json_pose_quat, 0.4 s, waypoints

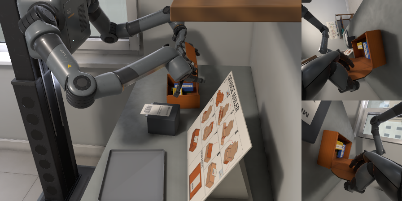R 604 12 151, 66 54 -53, -65 76 -4, 46, tips 17 15 124, 26 78 124, 6 78 124, -13 40 66. L 573 240 151, 78 -33 -53, 41 91 4, 45, tips 17 -16 123, 26 -77 125, 6 -78 124, -13 -40 67. Base. Camera 674 -1239 778, -18 84 -50, 98 18 -5
{"right": {"position": [0.604, 0.012, 0.151], "rotation": [0.462, -0.310, 0.817, 0.153], "gripper": 0.046, "thumb": [0.017, 0.015, 0.124], "index": [0.026, 0.078, 0.124], "middle": [0.006, 0.078, 0.124], "ring": [-0.013, 0.040, 0.066]}, "left": {"position": [0.573, 0.240, 0.151], "rotation": [0.476, 0.192, 0.854, -0.085], "gripper": 0.045, "thumb": [0.017, -0.016, 0.123], "index": [0.026, -0.077, 0.125], "middle": [0.006, -0.078, 0.124], "ring": [-0.013, -0.040, 0.067]}, "base": [0.000, 0.000, 0.000]}

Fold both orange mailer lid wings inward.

{"right": {"position": [0.597, 0.008, 0.149], "rotation": [0.484, -0.175, 0.853, 0.087], "gripper": 0.023, "thumb": [0.018, 0.038, 0.120], "index": [0.025, 0.068, 0.123], "middle": [0.006, 0.068, 0.122], "ring": [-0.013, 0.040, 0.064]}, "left": {"position": [0.569, 0.237, 0.150], "rotation": [0.492, 0.061, 0.869, -0.019], "gripper": 0.016, "thumb": [0.018, -0.042, 0.117], "index": [0.025, -0.064, 0.123], "middle": [0.006, -0.065, 0.121], "ring": [-0.013, -0.041, 0.064]}}
